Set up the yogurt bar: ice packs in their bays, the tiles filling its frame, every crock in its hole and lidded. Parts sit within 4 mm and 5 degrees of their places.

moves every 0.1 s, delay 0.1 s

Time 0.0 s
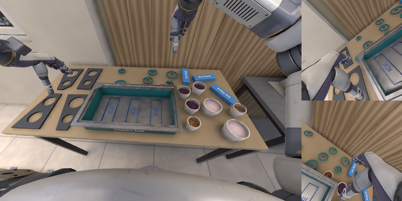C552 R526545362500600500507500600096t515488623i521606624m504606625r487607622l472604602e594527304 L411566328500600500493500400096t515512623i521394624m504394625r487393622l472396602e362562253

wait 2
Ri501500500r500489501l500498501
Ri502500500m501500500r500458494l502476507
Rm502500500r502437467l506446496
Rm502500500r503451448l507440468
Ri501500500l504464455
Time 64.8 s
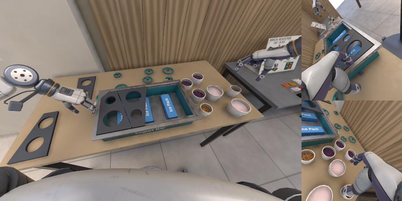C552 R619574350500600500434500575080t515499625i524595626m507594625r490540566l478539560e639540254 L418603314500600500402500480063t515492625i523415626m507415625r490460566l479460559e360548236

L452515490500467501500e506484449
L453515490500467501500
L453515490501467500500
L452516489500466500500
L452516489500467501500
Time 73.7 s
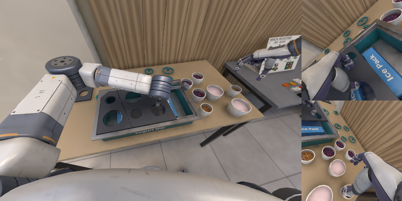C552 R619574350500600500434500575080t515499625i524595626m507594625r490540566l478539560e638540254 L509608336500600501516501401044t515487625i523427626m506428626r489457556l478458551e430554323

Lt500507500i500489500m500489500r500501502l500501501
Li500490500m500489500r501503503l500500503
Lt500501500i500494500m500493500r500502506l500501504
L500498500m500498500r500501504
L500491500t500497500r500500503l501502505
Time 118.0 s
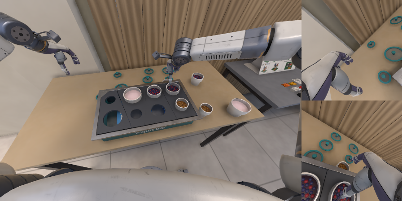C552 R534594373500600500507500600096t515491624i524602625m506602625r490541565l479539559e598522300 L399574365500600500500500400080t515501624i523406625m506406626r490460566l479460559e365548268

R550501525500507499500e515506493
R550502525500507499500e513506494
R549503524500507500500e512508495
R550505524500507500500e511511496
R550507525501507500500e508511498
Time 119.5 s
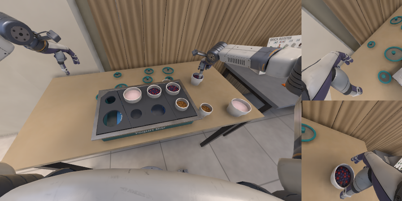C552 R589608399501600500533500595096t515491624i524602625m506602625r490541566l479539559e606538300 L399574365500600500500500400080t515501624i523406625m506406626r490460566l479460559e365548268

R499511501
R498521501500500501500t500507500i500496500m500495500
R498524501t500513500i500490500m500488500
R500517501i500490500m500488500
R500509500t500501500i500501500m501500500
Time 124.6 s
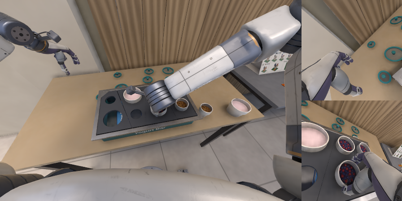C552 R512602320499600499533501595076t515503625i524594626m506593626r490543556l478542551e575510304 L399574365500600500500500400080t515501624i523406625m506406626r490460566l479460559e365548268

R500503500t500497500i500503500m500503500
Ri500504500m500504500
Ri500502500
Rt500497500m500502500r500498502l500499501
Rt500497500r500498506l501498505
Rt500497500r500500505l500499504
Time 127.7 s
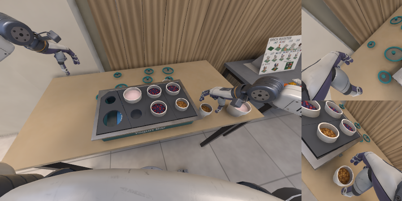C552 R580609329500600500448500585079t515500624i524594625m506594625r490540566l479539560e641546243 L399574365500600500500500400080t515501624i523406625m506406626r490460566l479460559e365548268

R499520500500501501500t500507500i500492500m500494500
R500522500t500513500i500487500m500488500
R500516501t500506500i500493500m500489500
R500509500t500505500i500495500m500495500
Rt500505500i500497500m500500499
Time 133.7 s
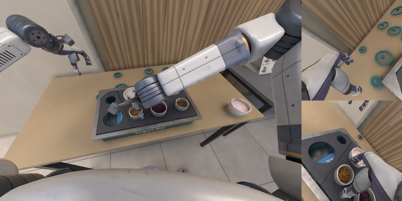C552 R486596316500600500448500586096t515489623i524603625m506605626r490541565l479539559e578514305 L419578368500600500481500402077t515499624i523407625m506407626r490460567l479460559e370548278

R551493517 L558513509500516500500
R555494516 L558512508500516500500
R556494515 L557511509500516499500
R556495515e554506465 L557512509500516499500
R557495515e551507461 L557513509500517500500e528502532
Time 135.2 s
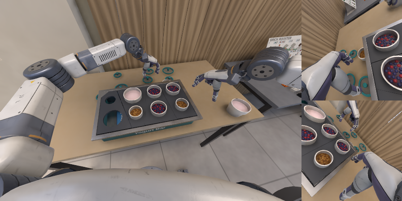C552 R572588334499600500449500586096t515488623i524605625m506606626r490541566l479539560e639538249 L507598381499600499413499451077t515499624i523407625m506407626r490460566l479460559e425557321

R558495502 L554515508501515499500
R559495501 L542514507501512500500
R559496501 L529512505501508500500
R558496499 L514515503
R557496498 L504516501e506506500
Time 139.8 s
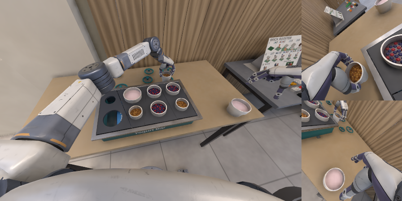C552 R632583333500600500449500586096t515488623i524605625m506606626r490541566l479539560e642548233 L528599390500600500405500470059t516491625i524415625m506418625r490457556l478458551e451555324

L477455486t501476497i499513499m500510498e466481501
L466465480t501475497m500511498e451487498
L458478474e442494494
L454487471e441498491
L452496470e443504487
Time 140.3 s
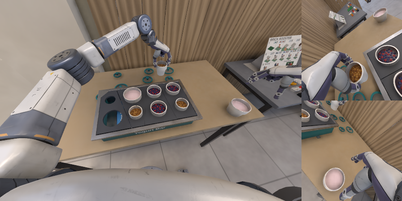C552 R632583333500600500449500586096t515488623i524605625m506606626r490541566l479539560e642548233 L512581381500600501405500470059t515490625i524415625m506418625r490457556l478458551e426549322

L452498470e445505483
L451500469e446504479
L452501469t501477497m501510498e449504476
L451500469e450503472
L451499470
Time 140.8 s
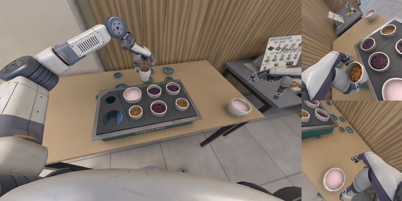C552 R632583333500600500449500586096t515488623i524605625m506606626r490541566l479539560e642548233 L488580365500600501405500470058t515490625i524415625m506419625r490457556l478458551e399551310

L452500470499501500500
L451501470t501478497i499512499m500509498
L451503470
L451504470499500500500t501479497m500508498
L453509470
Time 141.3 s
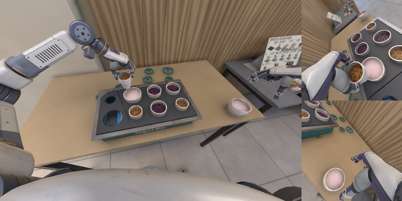C552 R632583333500600500449500586096t515488623i524605625m506606626r490541566l479539560e642548233 L463580350500600501404500471058t515490625i524416625m506419625r490457556l478458551e378554291

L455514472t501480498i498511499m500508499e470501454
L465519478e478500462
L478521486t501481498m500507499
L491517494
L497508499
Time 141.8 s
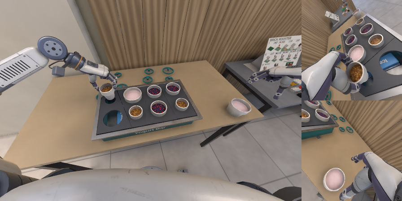C552 R632583333500600500449500586096t515488623i524605625m506606626r490541566l479539560e642548234 L445589339500600500404500471058t515490624i523415625m506419625r490457556l478458551e368555275

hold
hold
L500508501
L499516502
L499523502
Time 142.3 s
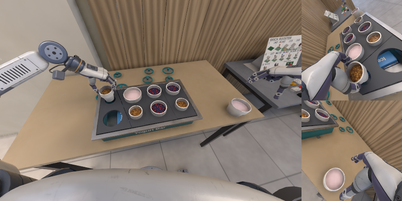C552 R632583333500600500449500586096t515488623i524605625m506606626r490541566l479539560e642548234 L445592339500600500404500471058t515490624i523415625m506419625r490457556l478458551e368556275

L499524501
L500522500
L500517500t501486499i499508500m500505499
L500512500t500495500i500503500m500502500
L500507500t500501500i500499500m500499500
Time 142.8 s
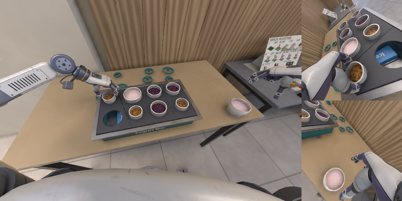C552 R632583333500600500449500586096t515488623i524605625m506606626r490541566l479539560e642548233 L444603340500600500404500471059t515490624i523415625m506418625r490457556l478458551e368558274

L500504500t500503500i500497500m500497500
Lt500505500i500495500m500495500
Lt500506500i500494500m500492500r500502504l501502503
Lt500503500i500498500r500501504l500501503
Lm501497500r500502506l500501504
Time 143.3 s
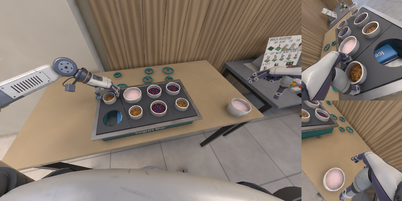C552 R632583333500600500449500586096t515488623i524605625m506606626r490541566l479539560e642548233 L444604340500600500404500471072t515497625i524409625m506411626r490458558l478459553e368558274

Lr500500504l500501502
R500501500 L500497500t500502500i500498500m500498500r500500504l500500502
R500509501500496500500 L500487500r500500502l501502503
R500520501500492500500 L500477500t500494500i500506500m500506500r500501503l501501504
R500531501500488500500 L497476502500499500500t500489500i500511500m500512500
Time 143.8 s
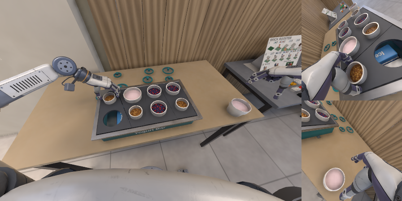C552 R632585333500600500446500584096t515488623i524605625m506606626r490541566l479539560e642548234 L444601340500600500404500471076t515498625i524408626m506408626r490459564l478461557e368557274

R500538501500485499500 L492480505500497500500t500489500i500511500m500512500
R499541501500484499500 L478481512499493500500t500490500i500512500m500512500
R498540501500484500500 L465478520500488500500t500490500i500511500m500507500
R499531501500487500500 L455477525500485500500t500491500i500506500m500506500
R499521501500491500500 L452478526500484500500t500501500m500502500e497492494
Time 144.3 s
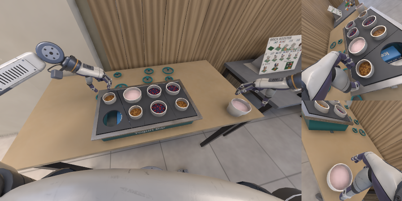C552 R631604333500600500426500567096t515488623i524605625m506606626r490541566l479539560e642548240 L434590345500600500409500459040t515481625i524427626m506426626r490460566l478461559e366555271

R500511501 L451478527500484500500t501493499i500506499m500507499r500500499l500500499e498491496
L451478527500484500500t500497499i500502499m500502499r501500500l501500500
R500500500501500500500 L452479526500484501500t501488498i499506499m500505498r500500498l501500499
L454480525500484501500t500501500i500498500m500498500r500500501l500500501
L463484521500487501500i500498501m500498501
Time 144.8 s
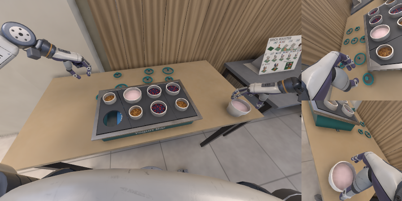C552 R631609334500600500422500563096t515488623i524605625m506606626r490541566l479539560e642548242 L409579359500600499424500435026t516473623i523433625m506432624r490460565l479461559e366552272

L472487516500491500500t499505501r500500501
L486494508500495500500
hold
L500500500
hold
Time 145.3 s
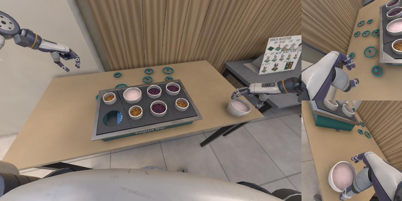C552 R631609334500600501422500563096t515488623i524605625m506606626r490541566l479539560e642548241 L399574365501600499432500427033t515478624i523430626m506429625r490460566l478461560e367551273

R500501500
R500509500499500500500
R499518499
R499521499
R500517499
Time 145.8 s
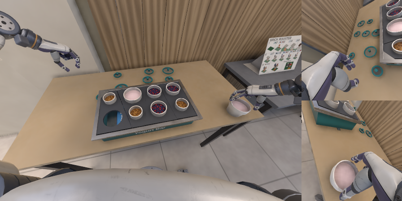C552 R631614333500600500422500563096t515488623i524605625m506606626r490541566l479539560e641549242 L400574365500600499432500427033t515478624i523430626m506429625r490460566l478461560e367551273

R500509499
R500503500
R500501500i499500500
Rm500496500
hold
Rm500496500
Rm500496500
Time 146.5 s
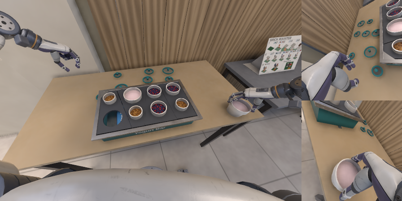C552 R631617333500600500422500563096t515487623i523606624m506602625r490541566l479539560e641549243 L400574365500600499432500427033t515478624i523430626m506429625r490460566l478461560e367551273

Rt500502501m500499500
Rt500510503i500495502m500496501r500500499l500500499
Rt500520505i500491503m500492501r500500497l501500497
Rt501525504i500488503m500487500
Rt501523504i499488503r500500497l501501497
Rt501523504i499486504m500484500r500500497
Rm500485500l500500498
Rr500500497l500500498
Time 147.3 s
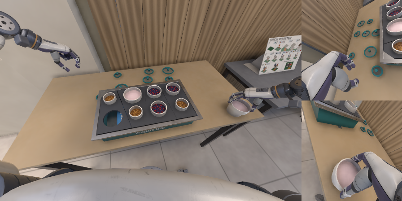C552 R631617333500600500422501563096t515491624i524604625m506601625r490541562l479540556e641549243 L400575365500600499432500427033t515478624i523430626m506429625r490460566l478461560e367551273

hold
R500499500i499488503m500487500r500500497l500501498
R500487500
R498473500
R489457499t500524504r499501499l500501498
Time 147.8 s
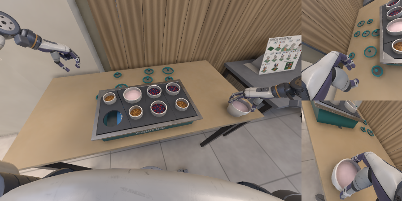C552 R631615333500600499422501563096t515491624i524603625m506601626r491540558l479541553e641549242 L400574365500600499432500427033t515478624i523430626m506429625r490460566l478461560e367551273

R480450497
R468452496
R460459495r500501499
R453469494
R449474493
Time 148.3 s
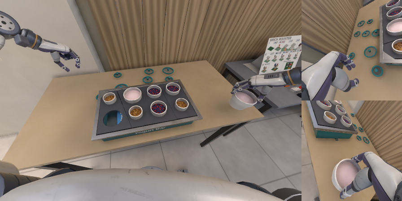C552 R617592331501600500422501563096t515491624i524603625m506601626r490542557l478542551e642548238 L400574365500600499432500427033t515478624i523430626m506429625r490460566l478461560e367551273

R446480492e499493503
R445483492e498491506
R444487492e498490509
R444490492
R443492492
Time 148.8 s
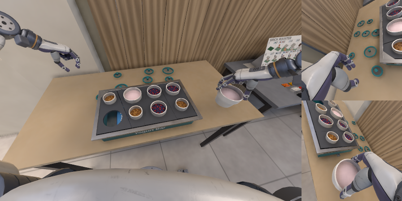C552 R589583328501600500422501563096t515491624i524603625m506601626r490542556l478542551e641543241 L400574365500600499432500427033t515478624i523430626m506429625r490460566l478461560e367551273

R444494492
R444495492
R443495492e490478528
R443496492
R443496492
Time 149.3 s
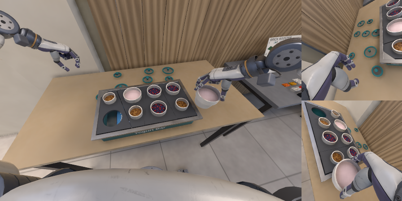C552 R560580324501600500422501563096t515491624i524603625m506601626r490542556l478542551e637534255 L400574365500600499432500427033t515478624i523430626m506429625r490460566l478461560e367551273

R443496492
R444496492e475472538
R444496492e469470539
R444496492500500500500e464470539
R443495491e458472539
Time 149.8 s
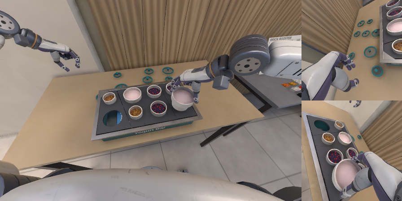C552 R534579320501600500422501563096t515491624i524603625m506601626r490542556l478542551e627523270 L400574365500600499432500427033t515478624i523430626m506429625r490460566l478461560e367551273

R443496492t499523503m501486500r500501499e455473536
R443496492e452474533
R443497492e448477531
R444497492e446481527
R443498492e444485524
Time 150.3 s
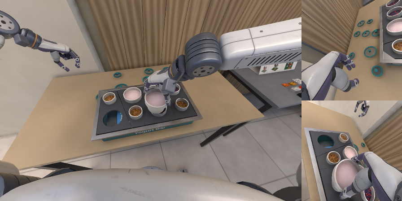C552 R501578316501600500422501563096t514491624i524602625m506600626r490543556l478542551e597507292 L400574365500600499432500427033t515478624i523430626m506429625r490460566l478461560e367551273

R443500492e443488521
R444502492e442492518
R445504492e442495514
R445508492e442499512
R447514492t501524504i498490502e443505510
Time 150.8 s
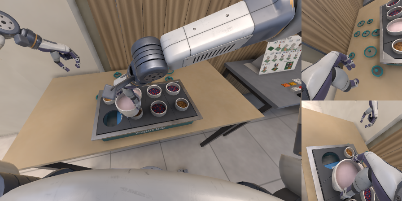C552 R472579312501600499422501563096t514491624i524602625m507600626r490543556l478542551e567503301 L400574365500600499432500427033t515478624i523430626m506429625r490460566l478461560e367551273

R453520493e451516513
R468522495e468527516
R484521498e484530516
R496513500
R500504500
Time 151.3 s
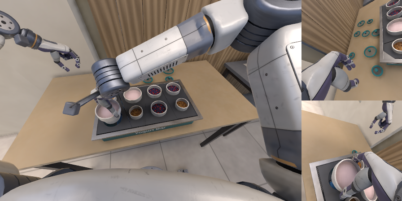C552 R455588309501600499422501563095t515491624i523602625m506600626r490543556l478542551e553512307 L400574365500600499432500427033t515478624i523430626m506429625r490460566l478461560e367551273

hold
hold
R499507501e501513506
R499515502e501525511
R500522502e501535514
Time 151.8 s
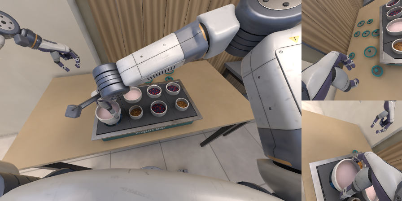C552 R455591310501600500422501563095t515491624i523602625m506600626r490543556l478542551e552519310 L400574365500600499432500427033t515478624i523430626m506429625r490460566l478461560e367551274

R500522501e501534512
R500521499e501533510
R500517499t501517504i500494502m500490501e502530508
R500512500t500506502i500498501m500497501e503524506
R500508500t500499500i500501500m500501500e502518504
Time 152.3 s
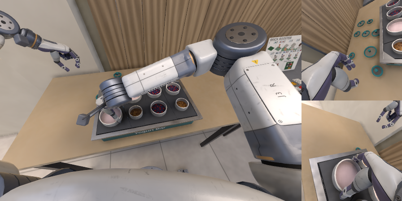C552 R455602310501600500422501563096t515491624i524603625m506600626r490543556l478542551e553535315 L400574365500600499432500427033t515478624i523430626m506429625r490460566l478461560e367551273

Rt500498499i500502499m500503499
Rm500503499
hold
Ri500502499m500501500
R501501500
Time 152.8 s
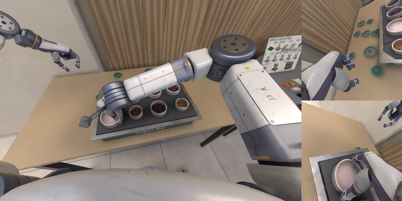C552 R455603310500600500422500563096t515487622i523603625m506604625r490543556l478542551e553537315 L400574365500600499432500427033t515478624i523430626m506429625r490460566l478461560e367551273

Ri499503499
hold
Ri499503499
hold
Ri501500500
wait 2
Rt500502499
Rt500503500
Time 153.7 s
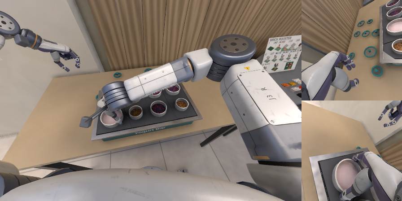C552 R455603310501600500422501563096t515487622i523606624m506604625r490543556l478542551e553537315 L400574365500600499432500427033t515478624i523430626m506429625r490460566l478461560e367551273

Rt500504500
Rt500504501
hold
Rt500502501i500499500
hold
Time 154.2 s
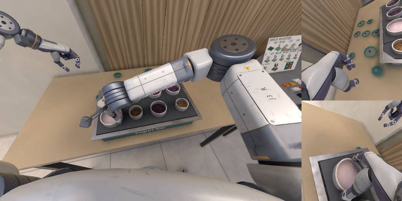C552 R455603310501600500422501563096t515491623i523606624m506604625r490543556l478542551e553537315 L400574365500600499432500427033t515478624i523430626m506429625r490460566l478461560e367551273

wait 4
Ri499499500
hold
hold
Rt501501500i500499500
Ri500497501
Ri500495502
Ri500493502
Ri500493502
Rt500501500i500493502
Ri499492502
Ri499492502
Ri499491502
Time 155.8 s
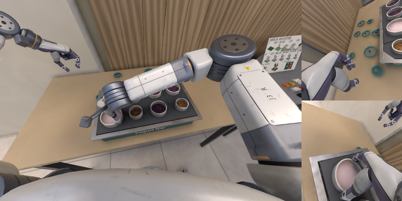C552 R455603310500600500422500563096t516490622i523601625m506604625r490543556l478542551e553537315 L400574365500600499432500427033t515478624i523430626m506429625r490460566l478461560e367551273

Rt499502500
Ri500491502
Ri500491502
hold
R500499500i499491502
R500491500e501502500
R500481500t500509504i500492502m500495500r500498510l501498508e504505501
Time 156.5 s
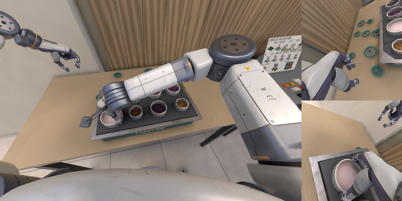C552 R455603310500600500422500563096t515489622i523600626m506604625r490543556l478542551e553537315 L400574365500600499432500427033t515478624i523430626m506429625r490460566l478461560e367551273

R502478502t500509503i501499500m500488500l501497509e507504501
R506482507500502500500t500508502i501502499m500488500e508498500
R515489517500505500500t500504501m500501500e515494499
R524494529500507500500t500509501i500496500m500499500l500501500
R532497538500509500500t501519502i499489502m500493500r500500497l500500498
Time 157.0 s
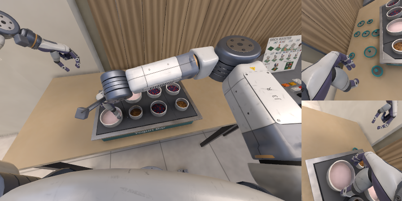C552 R459595315500600500425500566088t515495625i524600625m506596625r490541566l479539559e561537315 L400574365500600499432500427033t515478624i523430626m506429625r490460566l478461560e367551274

R536497542500510500500t500507500i500492500m500490500r500500501l500500501
R536497543500511500500t500504499i500492499m500488500l500500501
R536497543500511500500t500502499i501494499m500488500e529500495
R536498543500511499500t500506499i500490500m500488500e527498494
R536498543500511499500t500508499i500489500m500493500e524499494
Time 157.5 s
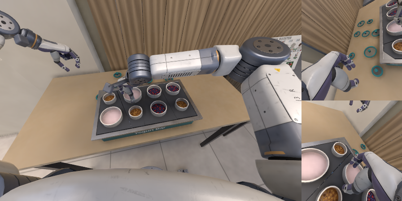C552 R477593336500600499438501579058t515509625i524585626m506579625r490541566l479539560e577537313 L400574365500600499432500427033t515478624i523430626m506429625r490460566l478461560e367551273

R536498543500511500500t500509500i500489500m500495500e522501494
R536498543500511500500t500510500i500495500m500497500e521501494
R536499543500511500500t500503500i500495500e517503495
R536499543501511500500t500504500m500499500e516504495
R536499543501511500500t500507499i500495499m500496499r500500499l500500499e512503496
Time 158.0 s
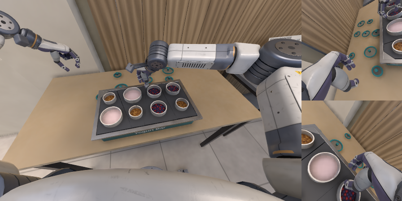C552 R495592358500600499455501589037t515520625i524572626m506571625r490541566l479539560e587539310 L400574365500600499432500427033t515478624i523430626m506429625r490460566l478461560e367551273

R537499544500511500500t500503500i500499500m500499500l501500500e509502497
R536501543500511500500l501500500e506502498
R536503543501511500500t500498500i500501500
R536505543501511499500m500501500
R536507543500510499500
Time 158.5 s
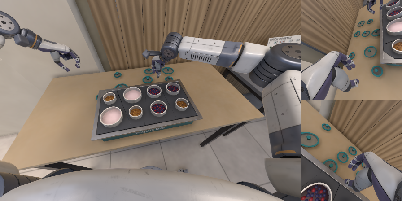C552 R512593378500600499471501596032t515524624i524571626m506570625r490541566l479539560e590540309 L400574365500600499432500427033t515478624i523430626m506429625r490460566l478461560e367551273

R535511542500510500500
R534515540501510500500
R533521539501510500500e489511505
R530528536501509500500 Le499498500
R525536530501508500500
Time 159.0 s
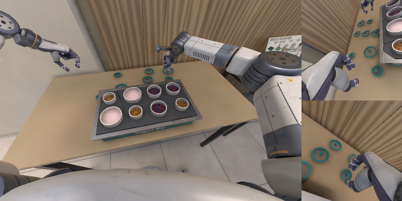C552 R530599399500600499488501599033t515523624i524571625m506571625r490541566l479539560e587545311 L400574365500600499432500427033t515478624i523430626m506429625r490460566l478461560e367551274

R519542523501506500500
R511541513501504499500
R505530506
R501517501
R500506500500500500500
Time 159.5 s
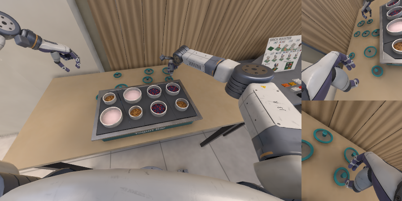C552 R539619409501600500498500600033t515523624i524571625m506571625r490541566l479539560e580557313 L400575365500600499432500427033t515478624i523430626m506429625r490460566l478461560e367551273

hold
hold
R500509501
R499518501501500500500t500506500i500495500m500494500
R499520500t500512500i500489500m500488500
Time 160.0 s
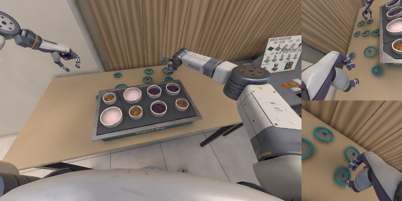C552 R539622409501600499498501600033t515523624i524570625m506571625r490541566l479539560e579559313 L400575365500600499432500427033t515478624i523430626m506429625r490460566l478461560e367551273

R499515500t500504500i500496500m500497500
R500508500t500506499i500497499m500497499l500500499
Rt500503500i500496500m500496500l499500500
R500500500i500496500m500495500
Rt500498500i500499500r500500501
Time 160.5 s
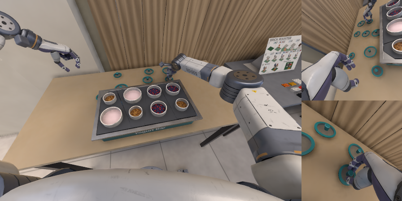C552 R539627409500600500498500600015t515532624i524562625m506562625r490541566l479539559e578562313 L400575365500600499432500427033t515478624i523430626m506429625r490460566l478461560e367551273

Rt501506498i499499499m500498499r500500499l501500499
Rt501515495i499495498m500496497r500500497l501500497
R500498500t501514496
R500487500t501511497r500500497l501500497
R500474499t501511497i499493498m499494498r500500497
